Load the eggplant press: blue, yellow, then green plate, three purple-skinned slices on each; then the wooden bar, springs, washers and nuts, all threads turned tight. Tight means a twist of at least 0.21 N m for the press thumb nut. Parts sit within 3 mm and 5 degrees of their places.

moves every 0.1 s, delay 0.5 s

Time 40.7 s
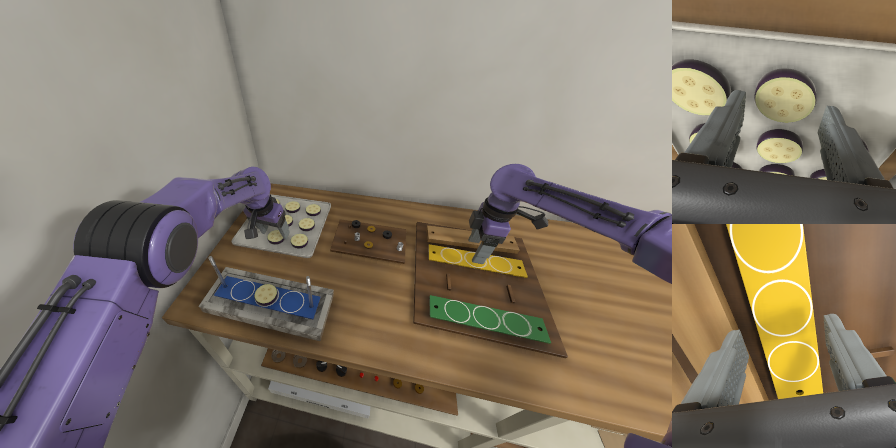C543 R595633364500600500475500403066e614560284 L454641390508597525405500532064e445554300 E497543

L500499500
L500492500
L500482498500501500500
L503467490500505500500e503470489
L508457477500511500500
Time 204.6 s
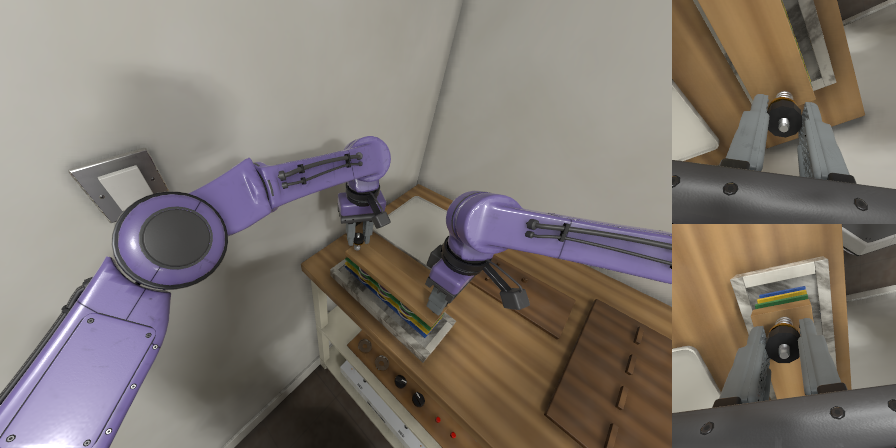C543 R551615315500600500423500436027e621551269 L514614357500600501401500486028e457549295 E497543

R499500500500538500500 L499500500500534500500
R499500500500523500500 L499500500500521500500
hold
R500500500500502500500
hold
hold
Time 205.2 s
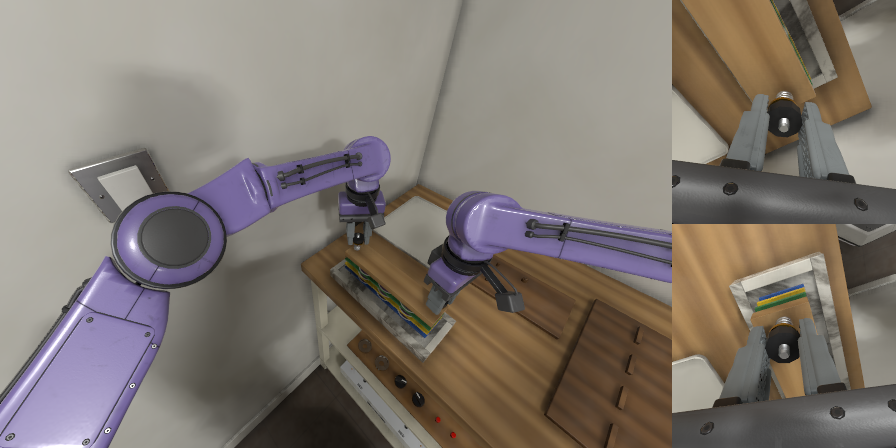C543 R551615315500600500413500450027e620550269 L514614357500600501400500502028e456550296 E497543

R499500500500521500500
R499500500500542500500
R499500500500559500500e494485496
R499500500500564500500
R499500500500565500500e493484495
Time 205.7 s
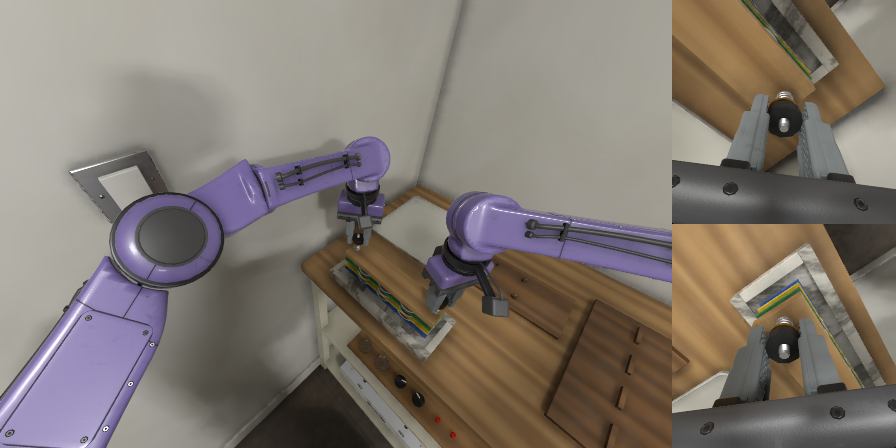C543 R551615315500600500405500469027e620549269 L514614357500600501402500520028e456550296 E497543

R500500500500565500500
R500500500500566500500e491481495
R500500500500559500500
R500500500500522500500
R500500500500479500510e504508502
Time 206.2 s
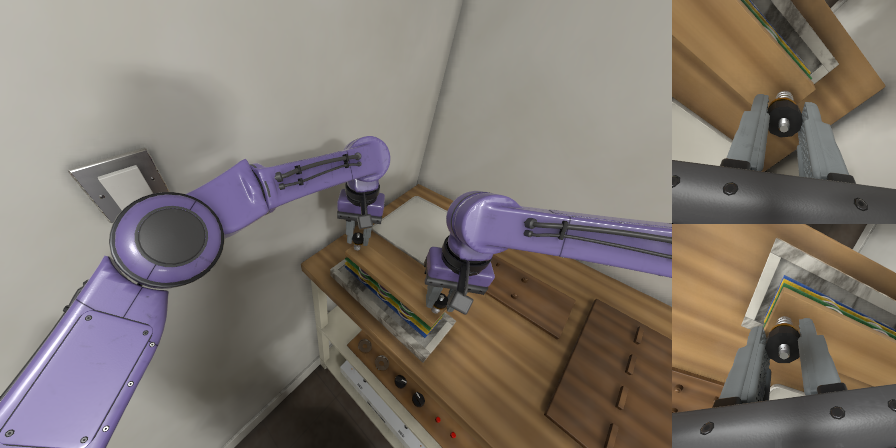C543 R551615315500600500405500531027e618545268 L514614357500600501402500520028e456550296 E497543

R500500500500445500500
R500500500500431500500e511525507
R500500500500427500500
R500500500500427500500
R500500500500427500500e507519506
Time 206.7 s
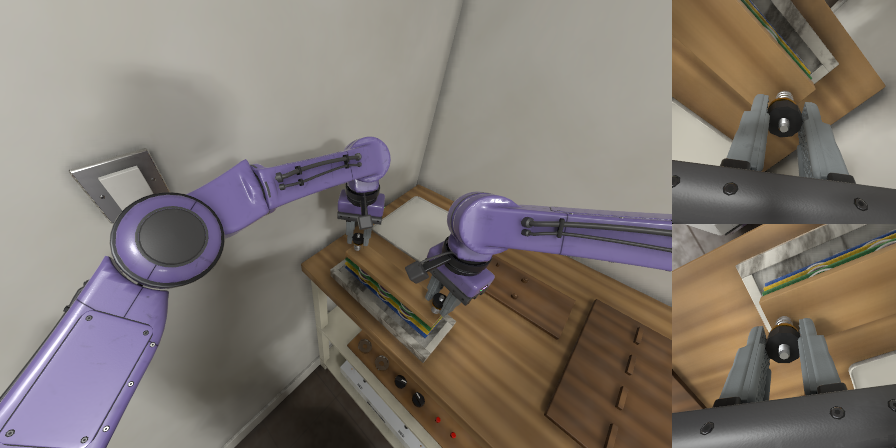C543 R551615315500600500448500585027e615538266 L514614357500600501402500520028e456550296 E497543

R499500500500427500500
R499500500500426500500
R499500500500426500500e505517504
R500500500500426500500
R500500500500427500500
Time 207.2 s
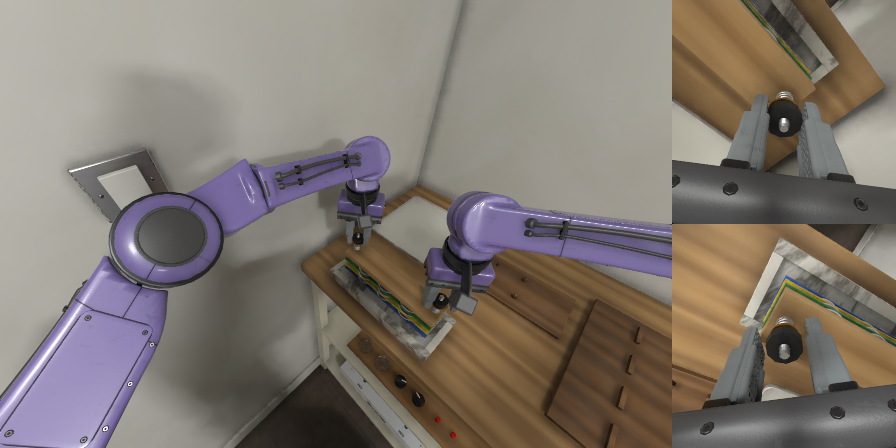C543 R551615315500600500400500506037e619546268 L514614357500600501402500520028e456550296 E497543

R500499500501427500500
R499500500501427500500e503513503
R499500500501426500500
R500500500500426500500
R500500500500426500500e502513503
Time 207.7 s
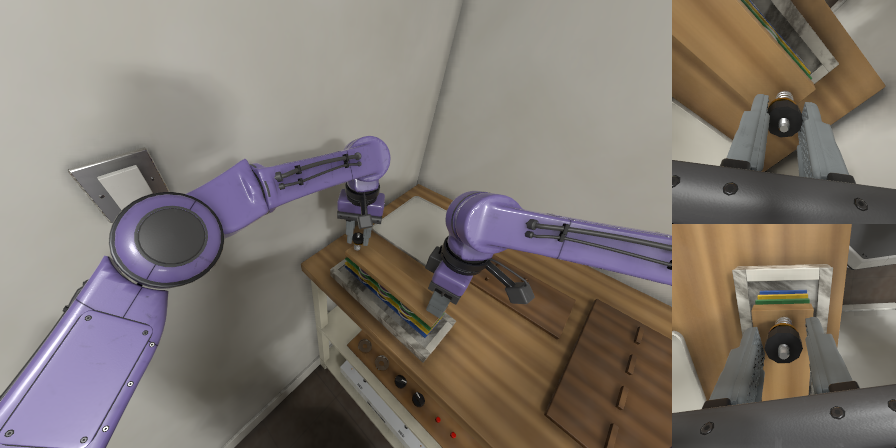C543 R551615315500600499445499416037e621552270 L514614357500600501402500520028e456550296 E497543

R500500500500427500500
R499500500500427500500
R499500500500427500500
R499500500500427500500
R500499500501426500500e501512502
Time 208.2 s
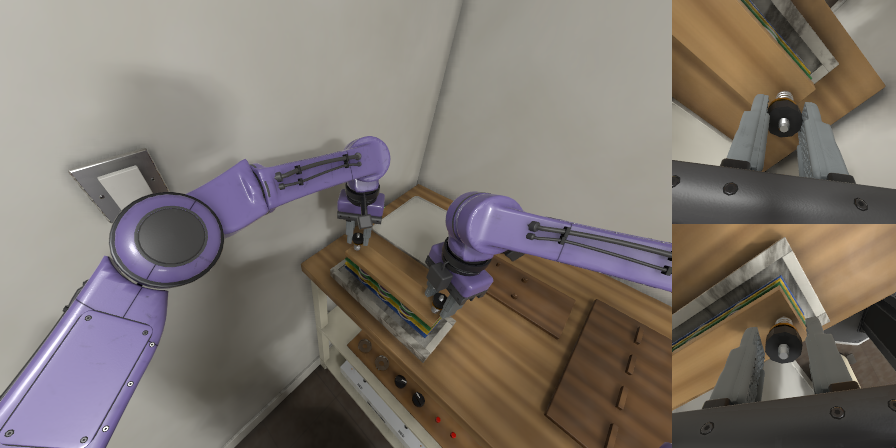C543 R551615315500600500545500411037e622558271 L514614357500600501402500520028e456550296 E497543

R500499500501426500500
R500500500500426500500
R499500500500427500500
R499500500500434500500
R499500500500473500500
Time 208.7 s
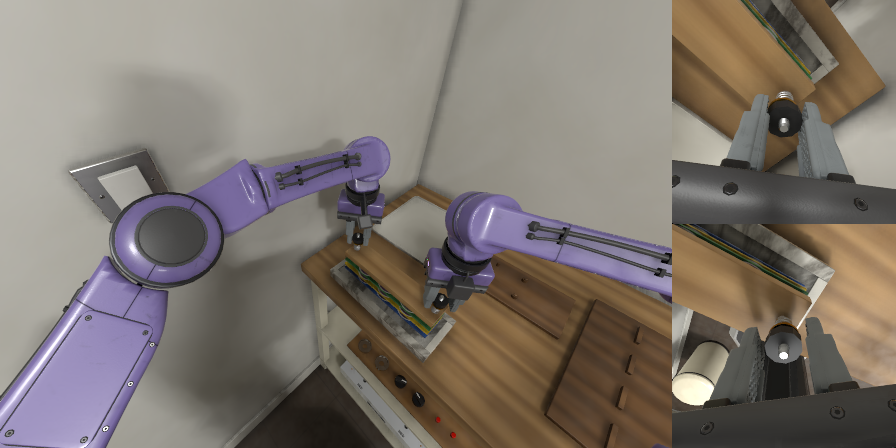C543 R551615315500600500600500493037e623562272 L514614357500600501402500520028e456550296 E497543

R500500500500518500479e500501500
R500500500500554500500
R499500500500569500500
R499500500500573500500
R499500500500573500500
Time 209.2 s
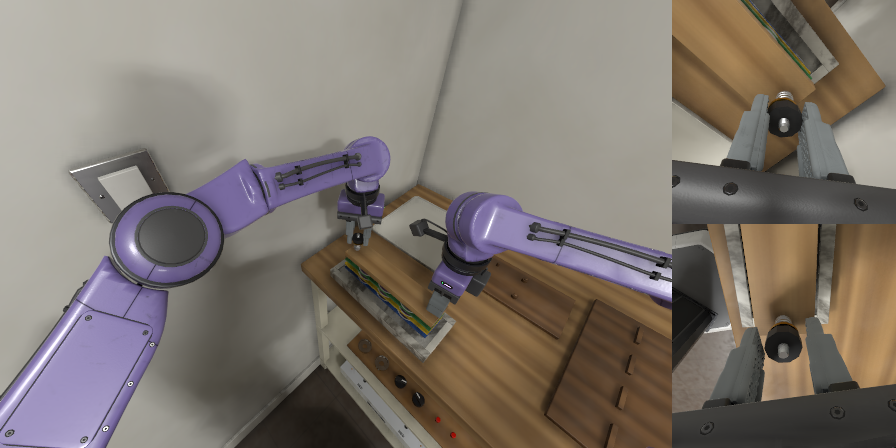C543 R551615315500600500559500581037e623566272 L514614357500600501402500520028e456550296 E497543

R500500500500573500500e498490498
R500500500500574500500
R500500500500574500500e499492498
R500500500500574500500
R500500500500573500500
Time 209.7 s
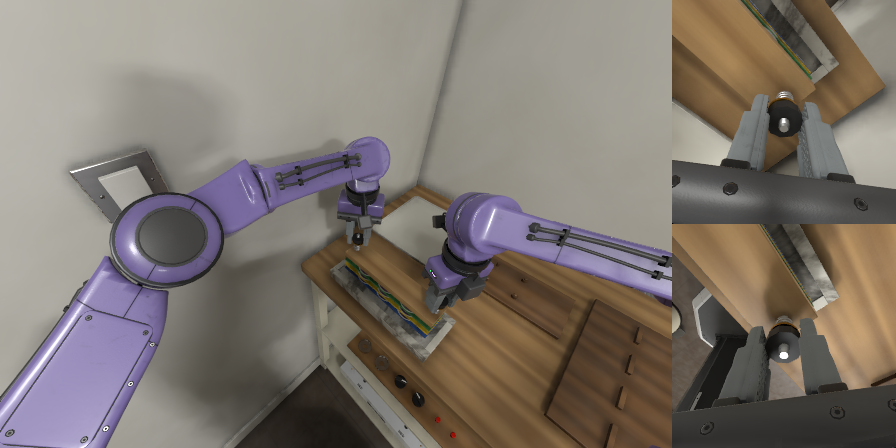C543 R551615315500600500598500520028e623564272 L514614357500600501402500520028e456550296 E497543

R500500500500573500500e498490498
R500500500500574500500
R500500500500574500500
R500500500500574500500e498489497
R500500500500574500500
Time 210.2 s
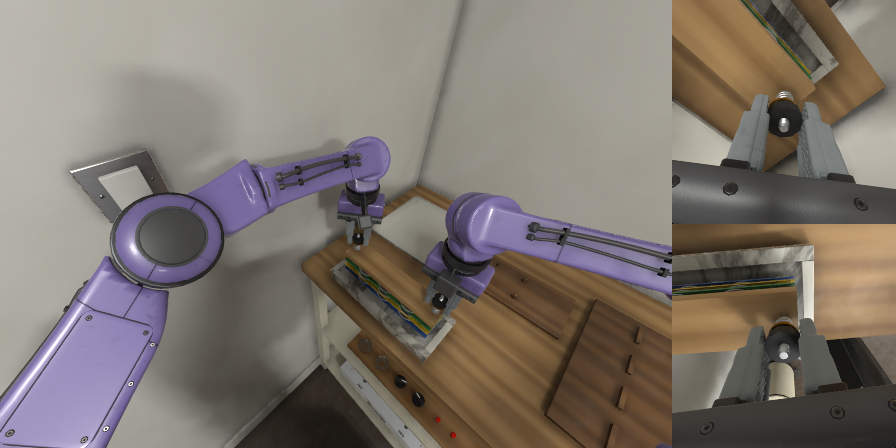C543 R551615315500600500567500425028e623560271 L514614357500600501402500520028e456550296 E497543

R500500500500574500500
R500500500500574500500e496486497
R500500500499573500500
R500500500499573500500
R500500500500573500500e495484495
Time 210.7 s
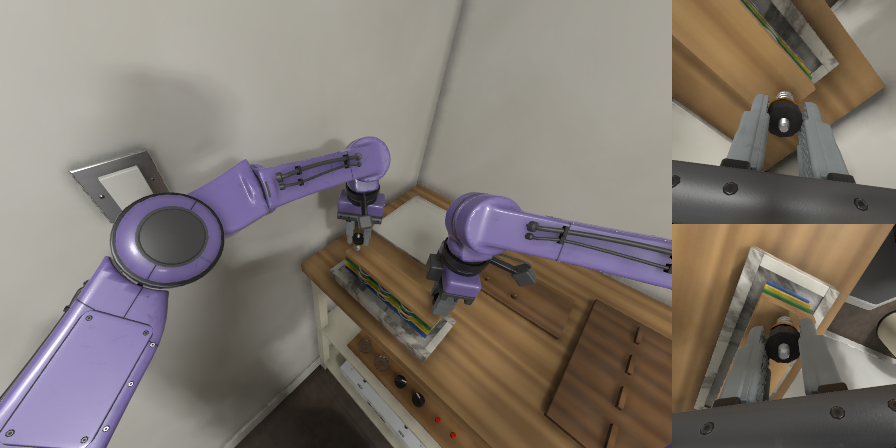C543 R551615315500600500469500405028e622555270 L514614357500600501402500520028e456550296 E497543

R500500500500574500500
R499500500500574500500e494483495
R499500500500574500500
R499500500500574500500e491479494
R499500500500570500500
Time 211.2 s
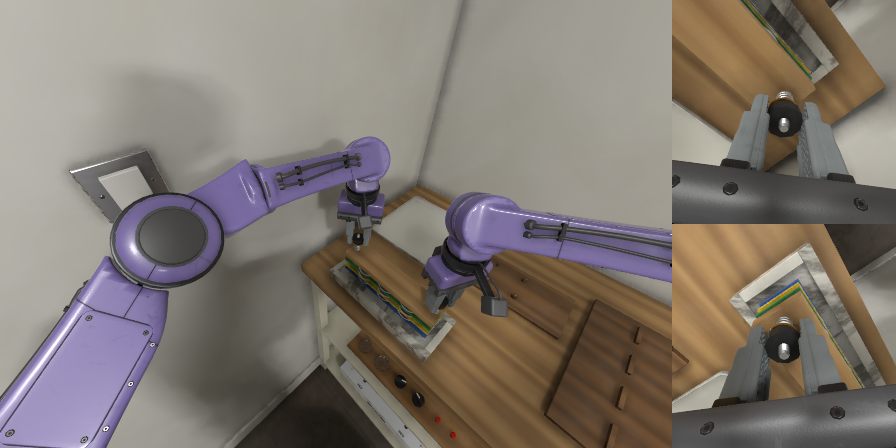C543 R551615315500600500402500479028e620549269 L514614357500600501402500520028e456550296 E497543

R499500500500551500500
R499500500500528500500
hold
hold
hold
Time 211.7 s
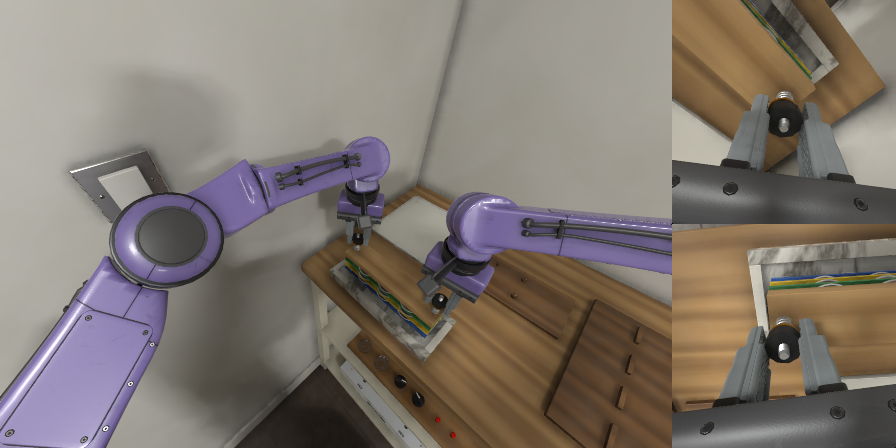C543 R551615315500600500433500574028e617541267 L514614357500600501402500520028e456550296 E497543

R499500500500477500510e506511503
R499500500500454500509
R500500500500435500500e512524507
R500499500500429500500
R500500500500427500500e510523506
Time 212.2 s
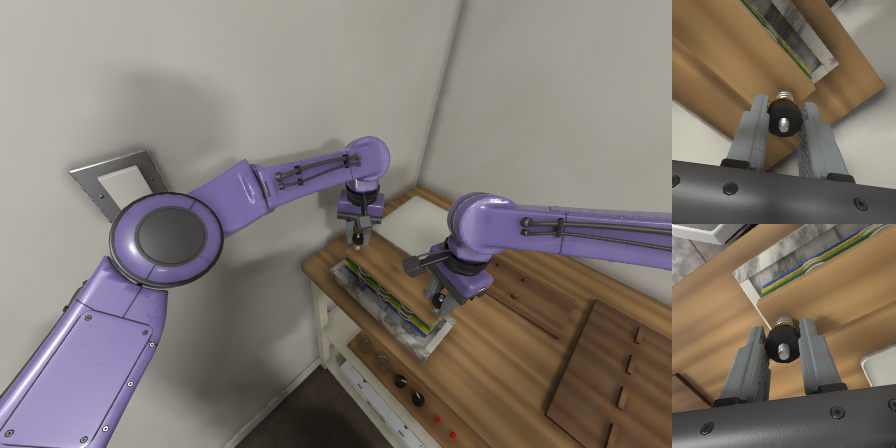C543 R551615315500600500461500592028e614537265 L514614357500600501402500520028e456550296 E497543

R500500500500427500500
R500500500500427500500
R500500500500427500500e506518505
R499500500500426500500
R499500500500426500500
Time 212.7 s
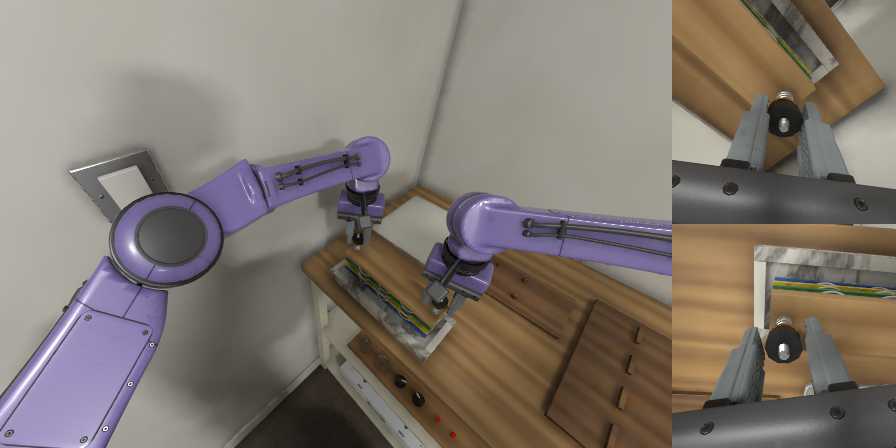C543 R551615315500600500411500546037e617543267 L514614357500600501402500520028e456550296 E497543

R499500500500426500500e504515504
R500500500500427500500
R500500500500427500500
R500500500501427500500
R499500500501427500500e503513503
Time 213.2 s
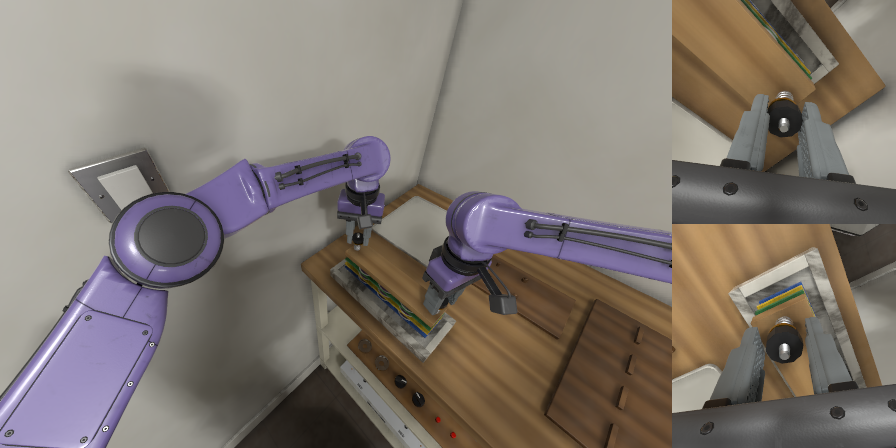C543 R551615315500600499416500446037e620550269 L514614357500600501402500520028e456550296 E497543

R499500500500426500500
R499500500500426500500
R500500500500426500500
R500500500500427500500e502513502
R500500499500427500500
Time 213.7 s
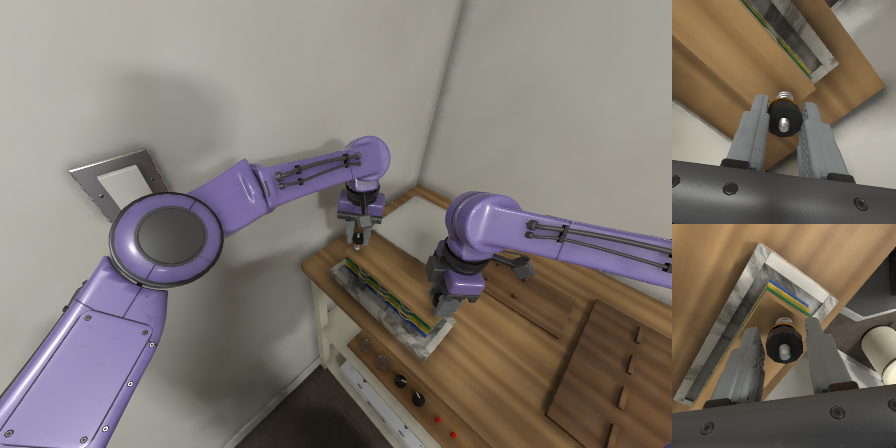C543 R551615315500600500504500400037e622556270 L514614357500600501402500520028e456550296 E497543

R499500499500427500500
R499499500500427500500
R499500500500426500500
R500500500500426500500e501511502
R500500500500426500500
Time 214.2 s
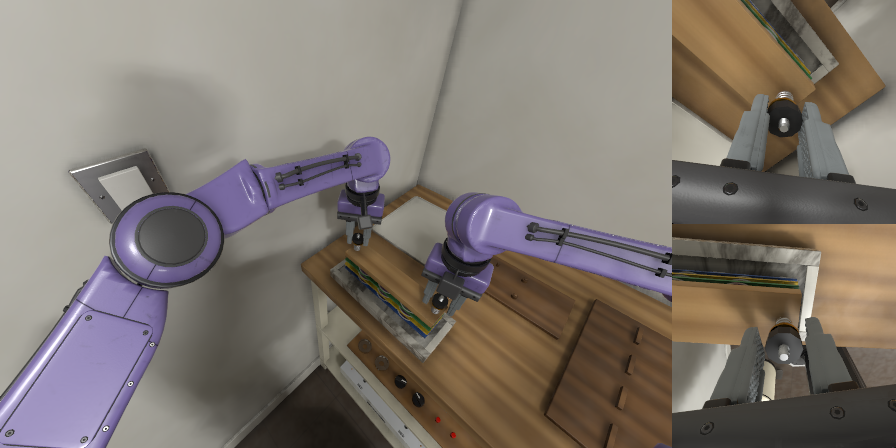C543 R551615315500600500589500454037e622560271 L514614357500600501402500520028e456550296 E497543

R500500500500434500500
R499500500500473500500
R499500500500518500480
R499500500500554500500
R500500500500569500500e500493498
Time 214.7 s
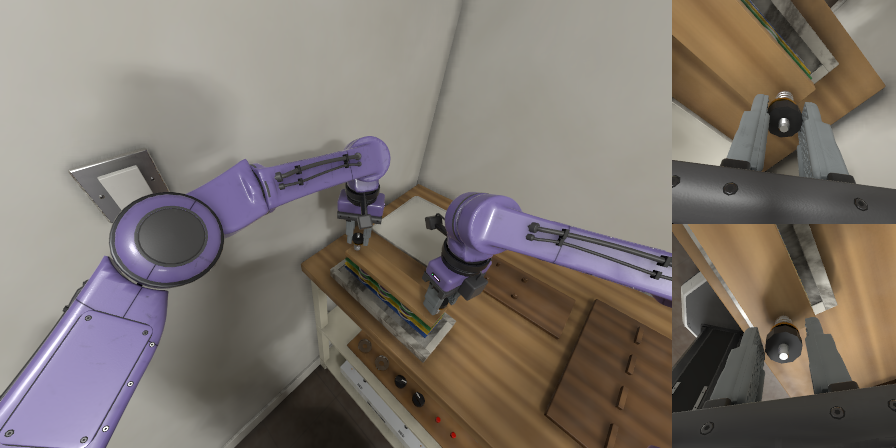C543 R551615315500600500585500553037e623564272 L514614357500600501402500520028e456550296 E497543

R500500500500573500500
R500500500500574500500
R500500500500574500500
R500500500500574500500e498490498
R500500500500574500500
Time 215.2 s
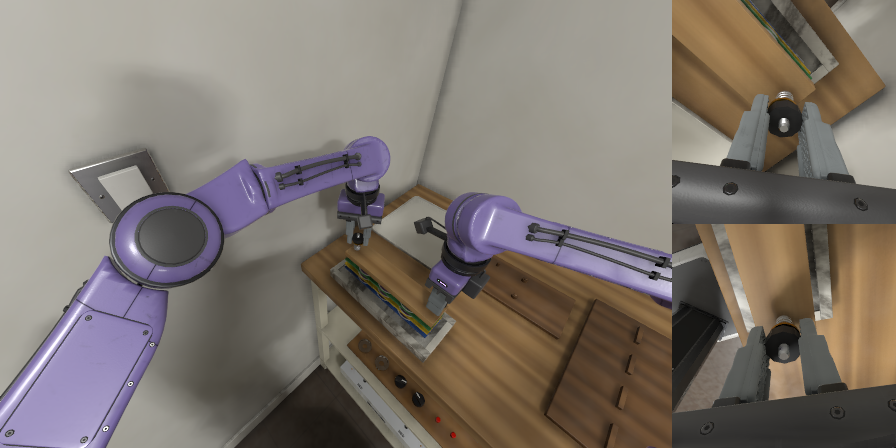C543 R551615315500600500581500558028e623565273 L514614357500600501402500520028e456550296 E497543

R500500500500574499500e498491499
R500500500500574499500
R500500500500574500500
R500500500500575500500e498490498
R500499500500575500500
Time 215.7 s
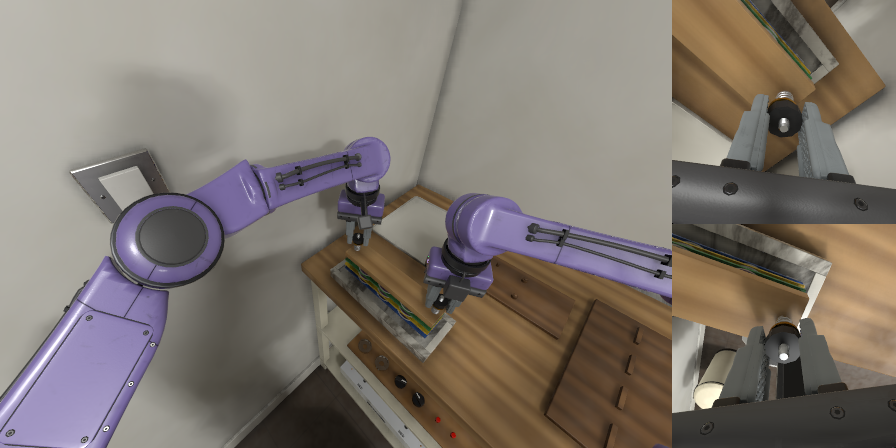C543 R551616315500600500591500459028e623562272 L514614357500600501402500520028e456550296 E497543

R499500500500495500500
hold
hold
hold
hold
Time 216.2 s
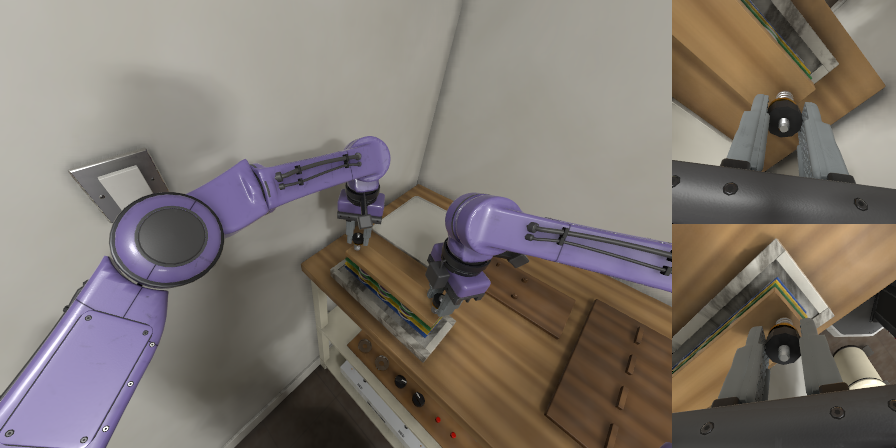C543 R551616315500600500511500401029e622557271 L514614357500600501402500520028e456550296 E497543

R500500500500517500500
R500500500500533500500
R500500500500534500500
hold
hold
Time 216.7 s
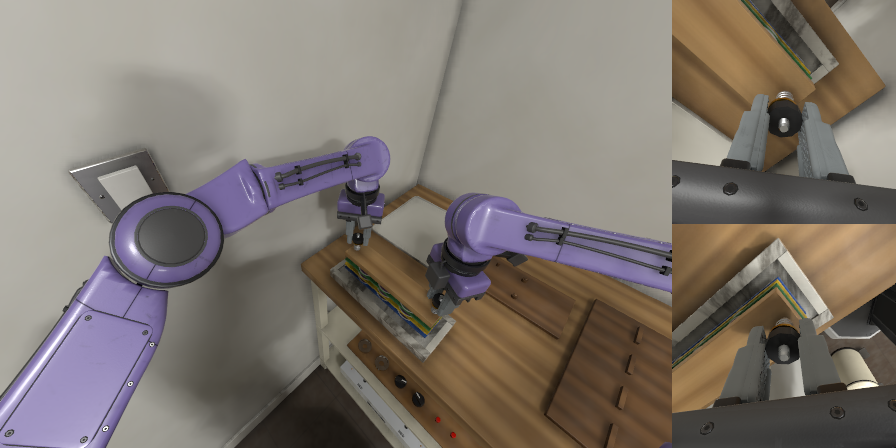C543 R551616315500600500525500403027e622557271 L514614357500600501402500520028e456550296 E497543

R500500500500503500500
hold
hold
hold
R499500500500514500500
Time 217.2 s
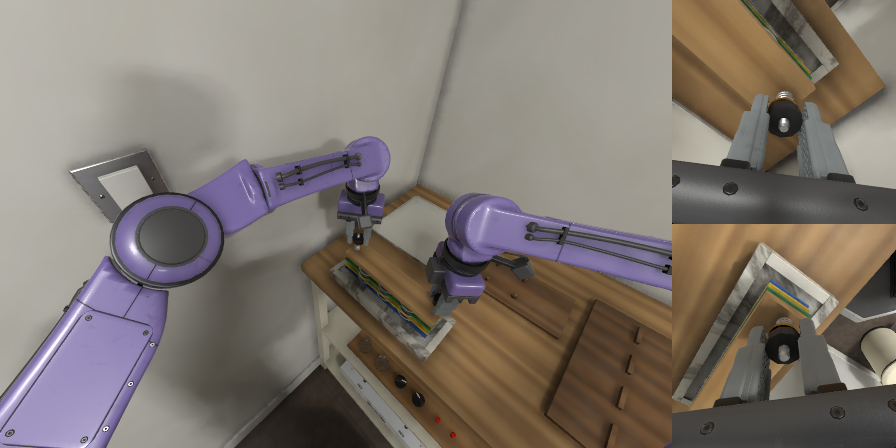C543 R551616315500600500494500400027e622556270 L514614357500600501402500520028e456550296 E497543

R499500500500525500500
R499500500500525500500
R500500500
hold
hold
hold
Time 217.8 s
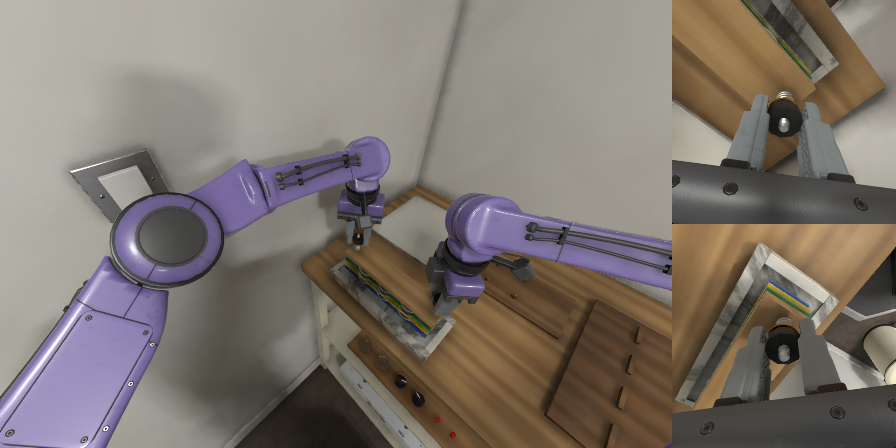C543 R551616315500600500491500400027e622555270 L514614357500600501402500520028e456550296 E497543

R500500500500514500500e500501500
R500500500500525500500
R499500500500525500500
R499500500500516500500
hold
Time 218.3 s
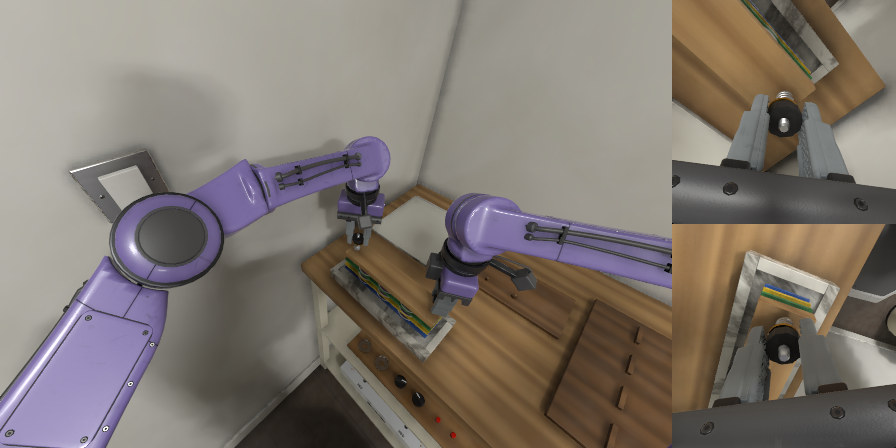C543 R551616315500600500470500405028e621554270 L514614357500600501402500520028e456550296 E497543

hold
hold
R500500500500513500500
R500500500500524500500
R500500500500525500500
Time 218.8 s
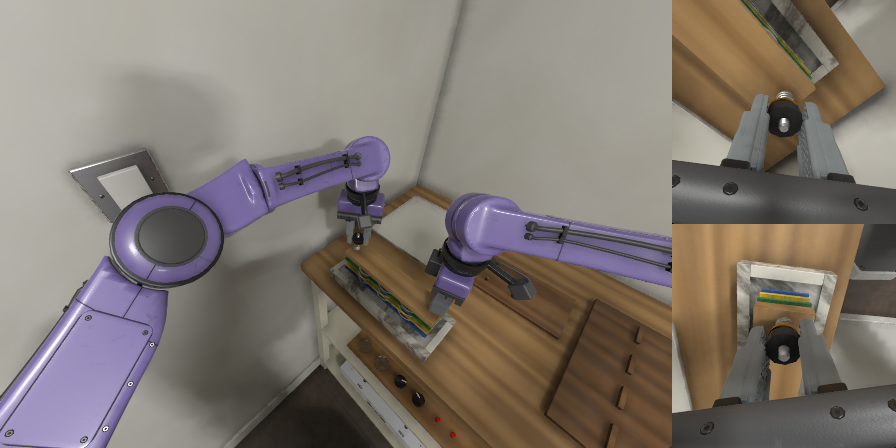C543 R551616315500600500448500415027e621553270 L514614357500600501402500520028e456550296 E497543

hold
hold
hold
hold
R499500501500514500500
R499500501500525500500e499497500
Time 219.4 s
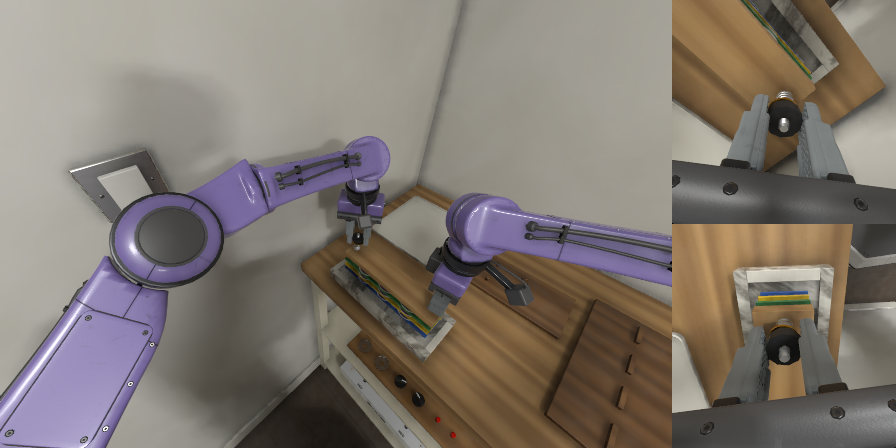C543 R551616315500600500433500426028e621552269 L514614357500600501402500520028e456550296 E497543

R499500501500526500500
R500499500
hold
hold
hold
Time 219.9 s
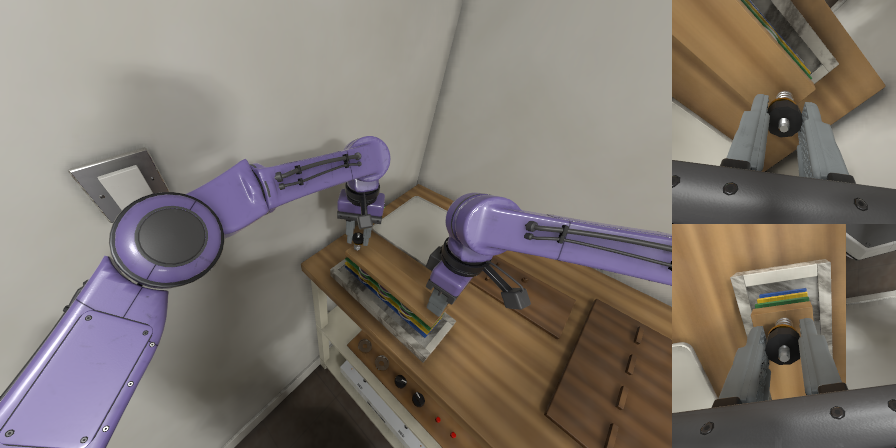C543 R551616315500600500425500434028e621551269 L514614357500600501402500520028e456550296 E497543

L500500500500517500500
L500500500500535500500
L500500500500550500500
L499500500500552500500
L499500500500538500500
hold
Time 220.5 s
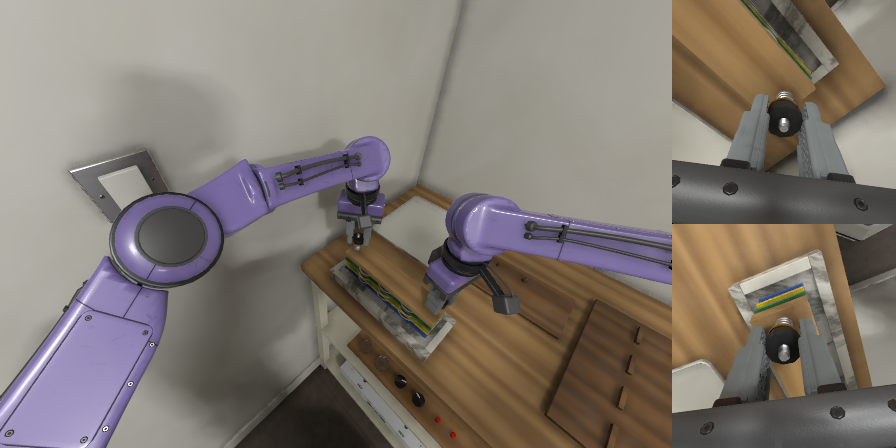C543 R551616315500600500414500449027e620551269 L514614357500600501402500520028e456550296 E497543

hold
hold
hold
R500499500500500500510 L499500500500501500510
L500500500500501500509
